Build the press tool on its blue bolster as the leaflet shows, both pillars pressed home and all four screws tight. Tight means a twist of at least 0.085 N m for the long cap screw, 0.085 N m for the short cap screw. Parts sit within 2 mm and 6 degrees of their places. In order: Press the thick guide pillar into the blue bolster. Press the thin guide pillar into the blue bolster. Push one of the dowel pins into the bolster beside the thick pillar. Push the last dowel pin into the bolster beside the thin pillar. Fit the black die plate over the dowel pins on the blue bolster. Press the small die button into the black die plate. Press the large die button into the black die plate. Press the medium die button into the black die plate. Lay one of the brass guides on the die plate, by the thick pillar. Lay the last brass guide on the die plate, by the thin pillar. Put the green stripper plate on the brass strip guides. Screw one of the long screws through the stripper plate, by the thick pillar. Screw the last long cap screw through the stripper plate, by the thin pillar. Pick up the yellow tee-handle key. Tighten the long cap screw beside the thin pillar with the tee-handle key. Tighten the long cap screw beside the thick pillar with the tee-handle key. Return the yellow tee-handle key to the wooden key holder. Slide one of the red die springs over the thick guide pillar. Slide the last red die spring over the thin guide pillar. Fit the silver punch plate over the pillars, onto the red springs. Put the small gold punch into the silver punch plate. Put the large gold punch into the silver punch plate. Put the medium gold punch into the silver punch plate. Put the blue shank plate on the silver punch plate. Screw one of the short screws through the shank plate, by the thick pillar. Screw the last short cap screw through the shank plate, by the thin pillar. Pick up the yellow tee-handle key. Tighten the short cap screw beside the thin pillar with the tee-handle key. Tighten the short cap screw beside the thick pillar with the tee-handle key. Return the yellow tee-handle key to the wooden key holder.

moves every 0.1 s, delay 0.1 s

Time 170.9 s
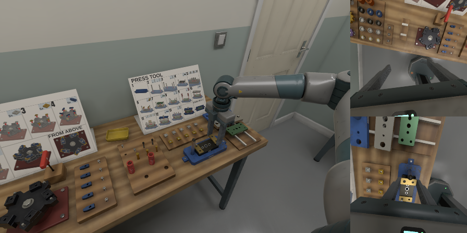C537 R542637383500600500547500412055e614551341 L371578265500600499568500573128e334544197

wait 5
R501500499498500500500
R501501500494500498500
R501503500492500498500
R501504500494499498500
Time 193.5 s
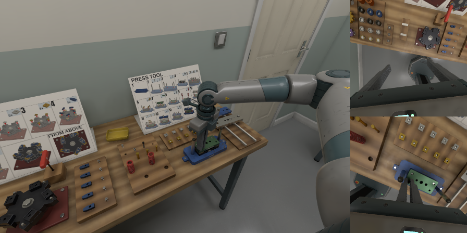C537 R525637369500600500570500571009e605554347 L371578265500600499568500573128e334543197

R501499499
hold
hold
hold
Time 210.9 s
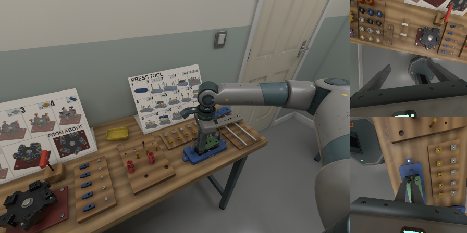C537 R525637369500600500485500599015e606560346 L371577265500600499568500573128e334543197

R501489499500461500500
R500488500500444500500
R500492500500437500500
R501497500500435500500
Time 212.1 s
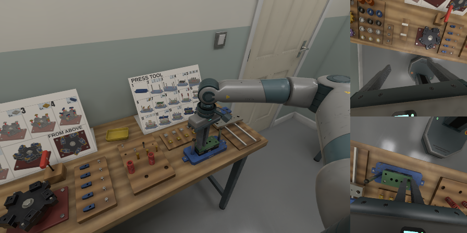C537 R525634369500600500432500427015e606558346 L371578265500600499568501573128e334543197

R501499499500434500500
R500499499500435500500
R501499499500435500500
R501499499500435500500e500498501
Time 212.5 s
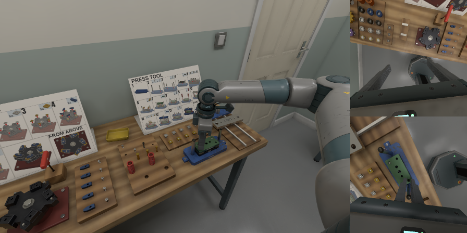C537 R525635369500600500507500400015e606558346 L371579265500600499568500573128e334544197

R501499499500435500500
R500499499500435500500
R500499499500434500500
R501499500500434500500e499498501 Le500500501
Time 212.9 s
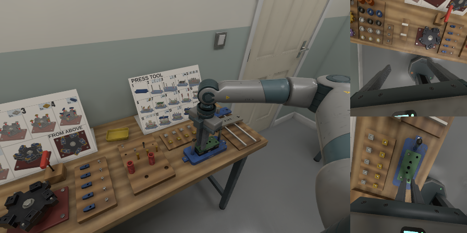C537 R525634369500600500578500438015e606558346 L371578265500600499568500573128e334544197

R501499500500435500500
R500500498500435500500
R500503498500434500500e499500500
R500509499500432500500
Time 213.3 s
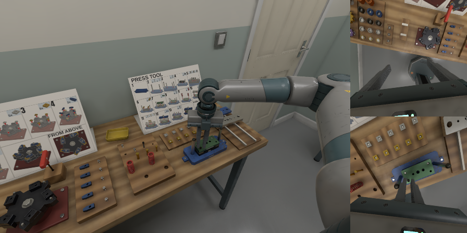C537 R525634369500600500599500515015e606557346 L371578265500600499568500573128e334543197

R500510500500432500500
R500507500500433500500e498502502
R500503497500446500500e499500501
R500499498501469500500
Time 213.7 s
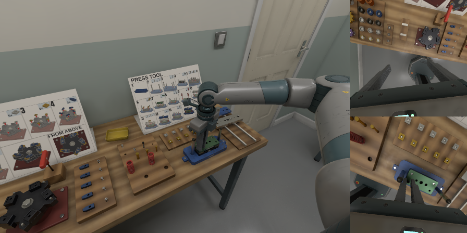C537 R524637369500600500557500582015e606557346 L371578265500600499568501573128e334543196

hold
hold
R501500500500500500500
hold
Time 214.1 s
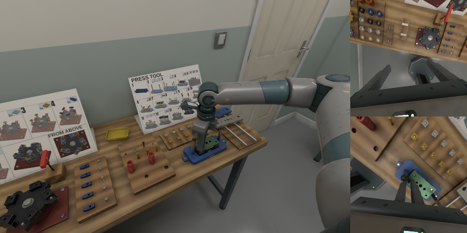C537 R525637369500600500548500587015e606557346 L371578265500600499568500573128e334543197

hold
R500499499500500500486
hold
R501498499
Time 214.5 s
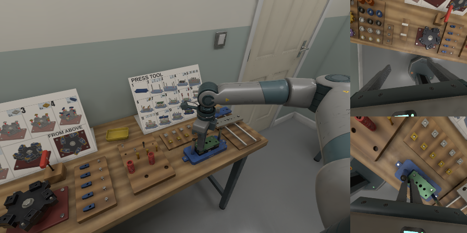C537 R525637369500600500548500588009e606557346 L371578265500600499568500573128e334543197

hold
R501498499500513500500
R501498499500536500500
R501498499500556500500e498500502
R501498499500565500500
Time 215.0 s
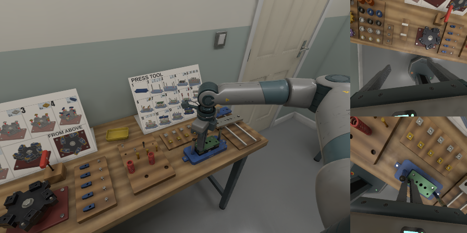C537 R525637369500600500570500572009e606557346 L371578265500600499568500573128e334543196

R501498499500568500500
R501498499500568500500e499501501
R501498499500569500500
R500498499500569500500
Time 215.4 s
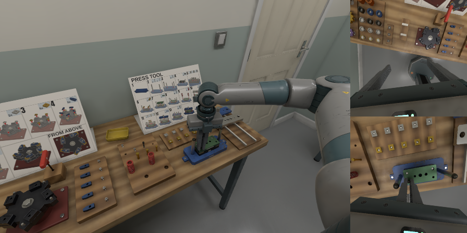C537 R525637369500600500600500495009e606558346 L371578265500600499568500573128e334543196

R500498499500569500500e499500501
R500498499500568500500
R500498499500568500500
R500498499500568500500
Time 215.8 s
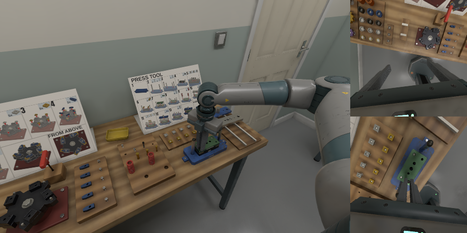C537 R525637369500600500561500421009e606559346 L371578265500600499568501573128e334543196

R500499499500569501500e498500501
R500499499500569501500
R500499500500569501500
R500499500500568500500
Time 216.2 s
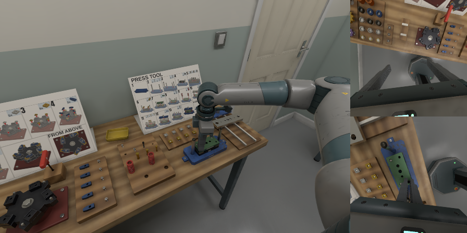C537 R525637369500600500479500402009e606559346 L371577265500600499568500573128e334543197

R500499500500568500500e499500501
R500499500500569500500
R500499500500569500500
R500499500500569500500
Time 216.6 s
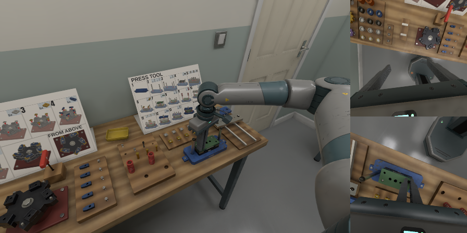C537 R525637369500600500412500452009e606559346 L371577265500600499568500573128e334543197

R500499500501568500500
R501499500501568500500e500501500
R501499500500569500500
R501499500500569500500
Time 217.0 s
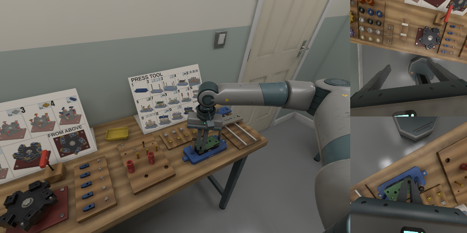C537 R525637369500600500406500535009e606560346 L371577265500600499568500573128e334543197

R501499500500569500500e498501501
R501499500500568500500
R501499500500556500500
R501499500500533500500
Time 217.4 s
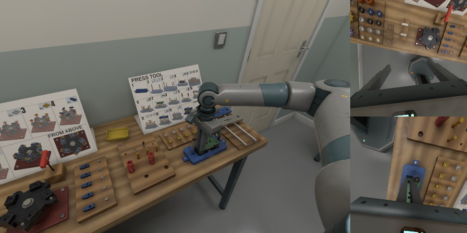C537 R525637369499600500465500594009e606561346 L371578265500600499568500573128e334543197

hold
hold
hold
R501499500500500500510
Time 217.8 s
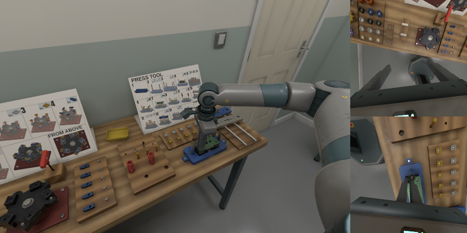C537 R525637369499600500484500599009e607561346 L371578265500600499568500573128e334543197

R501499500500499500506
R501499499
hold
R500498498
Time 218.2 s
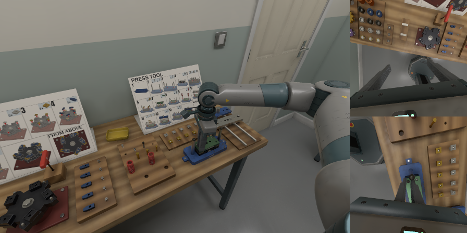C537 R525637370499600500484500599015e607561346 L371578265500600499568500573128e334543197

R500491499
R500482499
R499467500500498500500
R497456500500494500500e495479502
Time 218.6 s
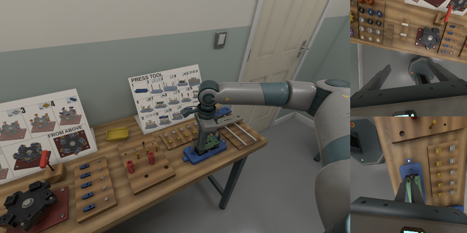C537 R525633369499600500483500599015e607559346 L371578265500600499568500573128e334543197

R491453501500486500500
R485459501500476499507
R477472502500464499500
R472484504500456500500
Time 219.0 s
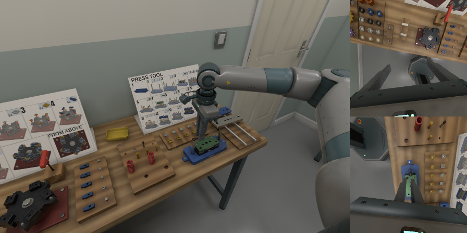C537 R521618370500600500463500593022e602552349 L371577265500600499568500573128e334543197

R469493504500451500500
R468498504500449500500e467497515
R467501504500448500500
R467504504500449501500
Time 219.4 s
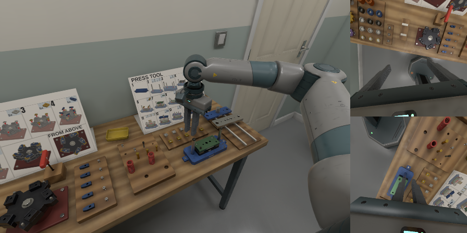C537 R509615372500600500416501554022e590551354 L371577265500600499568501573128e334543197

R467507504501449501500
R468509504501449501500
R468510504501448501500
R468510505500448500500
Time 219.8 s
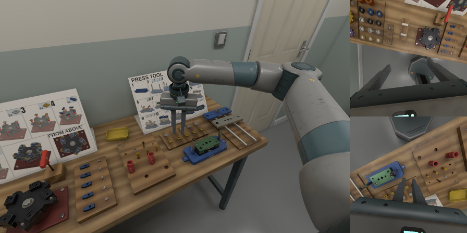C537 R497618374500600500400500493022e579553358 L371578265500600499568500573128e334543197

R468509505500449500500e467504508
R468509504500449500500e467504507
R468509504500449501500e466503506
R468510504500448501500e467506505
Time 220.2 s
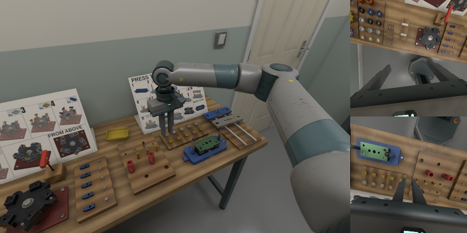C537 R485622375501600499425500434022e567555361 L371578265500600499568500573128e334543196

R468510504501448501500
R468510504501449501500
R468511504500449501500
R469513504500449500500
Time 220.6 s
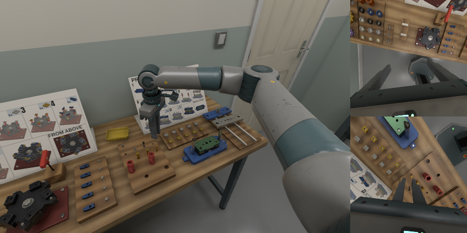C537 R473626377500600500480500402022e555557362 L371578265500600499568500573128e334543196

R471514504500453500500
R475514503501459501500
R482513502501470501500
R490511501500481501500
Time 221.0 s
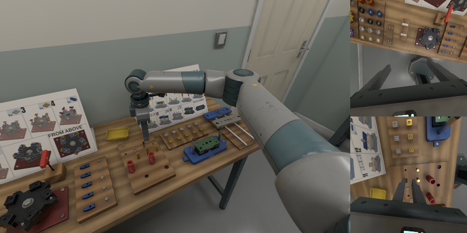C537 R463631379500600500536500407022e545561362 L371578265500600499568500573128e334543196

R496507500500491500500
hold
hold
hold
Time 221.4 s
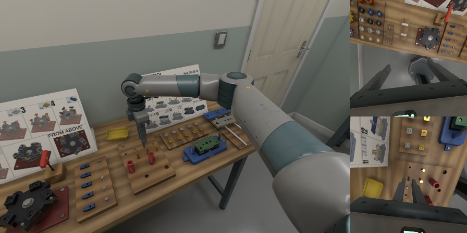C537 R460634379501600500547500412022e543562362 L371578265500600499568500573128e334543197

hold
hold
hold
R502498500
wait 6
R501505499500499501500
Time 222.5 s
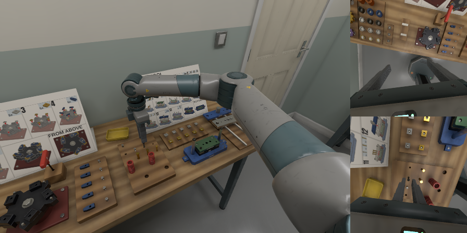C537 R461633379501600500547500412022e544561362 L371578265500600499568500573128e334543197

R501511499
R501514499
R501512500
R501509500
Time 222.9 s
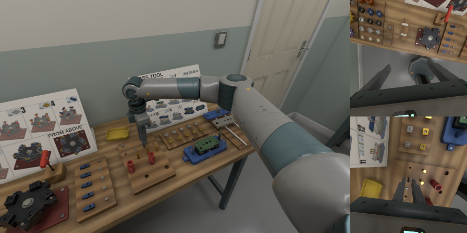C537 R460638379500600500548500412022e544564361 L371578265500600499568500573128e334543196

R501506499
R501503499
hold
hold
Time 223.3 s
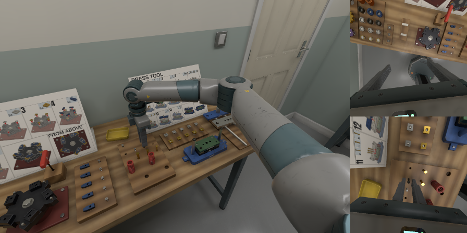C537 R460640379500600500548500412022e544565361 L371578265500600499568500573128e334543197

R501499500500500500478
hold
hold
hold
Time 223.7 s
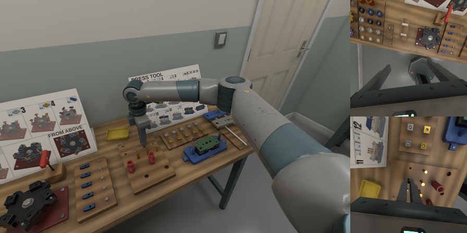C537 R460640379500600500548500412009e544565361 L371578265500600499568500573128e334543196

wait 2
R501485499
R504472499500498500500
R516461500500490500500
R532461500500481500500
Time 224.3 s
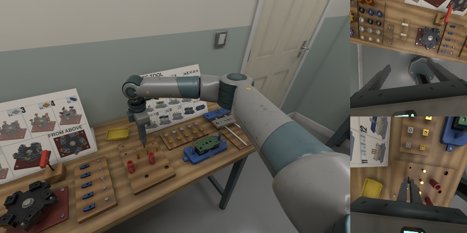C537 R462632379500600500551500414009e546561362 L371578265500600499568500573128e335543196

R546465500500472500500
R555472500500467500500
R559481500499463500500
R561488500499462500500e556494492
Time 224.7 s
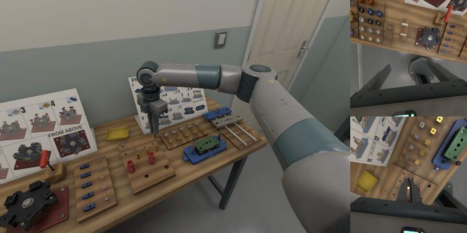C537 R480621379499600501580501440009e564555361 L371578265500600499568500573128e334543197

R562493500499461499500e556494489
R563494500500461499500
R563494500500460499500
R563493500500460500500
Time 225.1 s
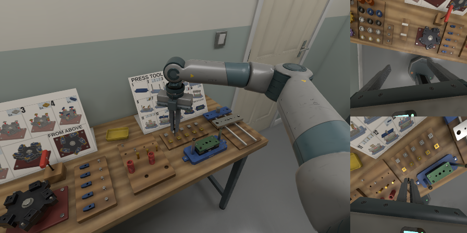C537 R502619380499600500599501485009e584554356 L371577265500600499568500573128e334543197

R563493500500460500500
R563494500500461499500
R563495500500461499500
R562497500500461499500
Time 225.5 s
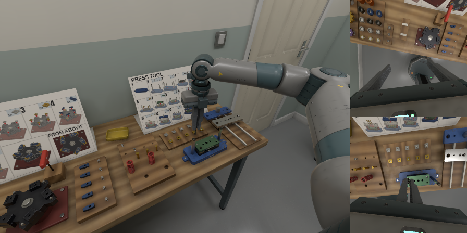C537 R524617380499600500594500535009e604554348 L371577265500600499568500573128e334543197

R559502500500462500500e541502473
R553510499500466499500e535504475
R535518499500478499500e523506483
R516523499e509507493
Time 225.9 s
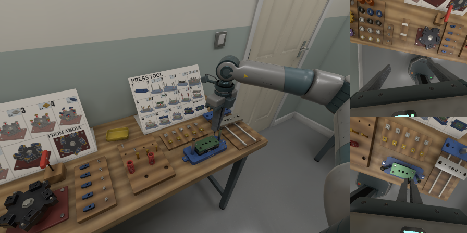C537 R543620380500600500572500569009e617556338 L371578265500600499568500573128e334543197

R503521500500497500500
R500516500
R500509499
hold
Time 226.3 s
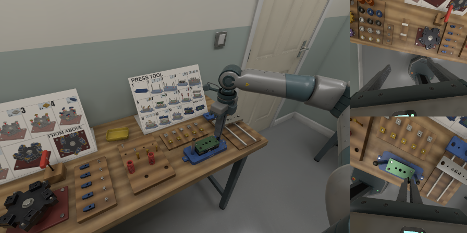C537 R544627380500600500570500571009e618558337 L371578265500600499568501573128e334543197

hold
hold
hold
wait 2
R499499499
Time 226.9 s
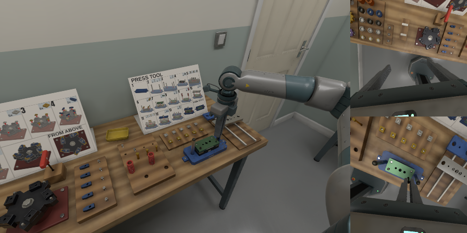C537 R544627380500600500570500571009e618558337 L371578265500600499568500573128e334543197

hold
R499499499
hold
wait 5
R500501498
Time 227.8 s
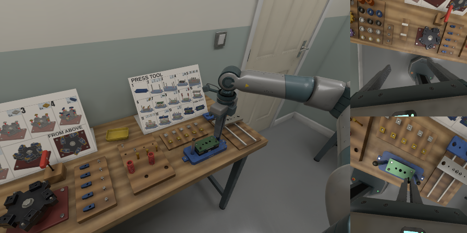C537 R544627380500600500570500571009e618558338 L371578265500600499568500573128e334543197

R500502498
R500504498
R501505499
R501506499
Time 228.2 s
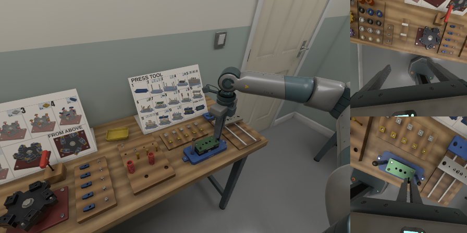C537 R544628380500600500570500571009e618559338 L371578265500600499568500573128e334543197

R501505499
R500505499
R500505499
R500505499
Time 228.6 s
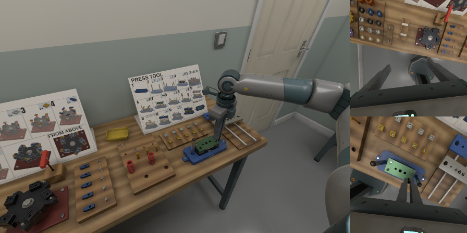C537 R544631380500600500570500571009e618559338 L371578265500600499568500573128e334543197

R501505499
R501505499
R500506499
R500506500
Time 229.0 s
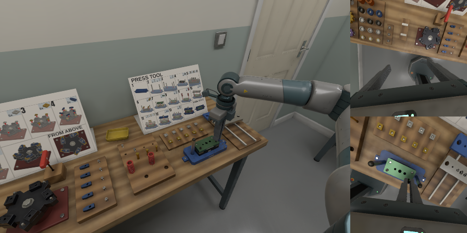C537 R544633380500600500570500571009e618560338 L371578265500600499568500573128e334543197

R500505500
R501505499
R501505499
R501505499
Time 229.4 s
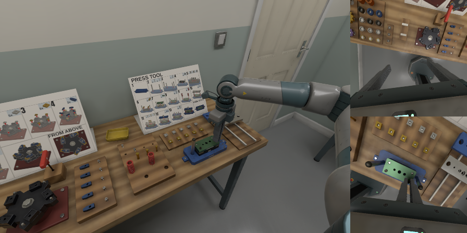C537 R544635380500600500570500571009e618561338 L371578265500600499568500573128e334543197

R500505499
R500505499
R500504499
hold
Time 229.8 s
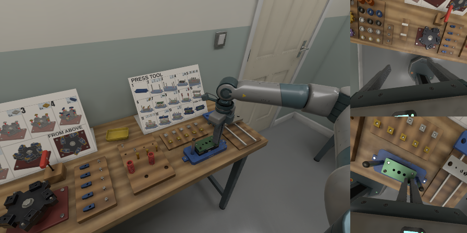C537 R544637380500600500570500571009e618562338 L371578265500600499568500573128e334543197

hold
R500501500500524499500
R500501500500548499500
R500501500501564500500e499500501
R500501500501568500500
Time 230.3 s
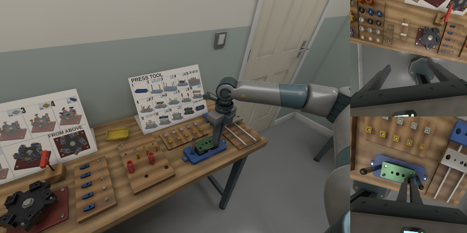C537 R544637380500600500591500542009e617562338 L371578265500600499568500573128e334543197

R500501500501568500500
R500501500500569500500
R500501500500569500500
R500501500501569500500e499499501
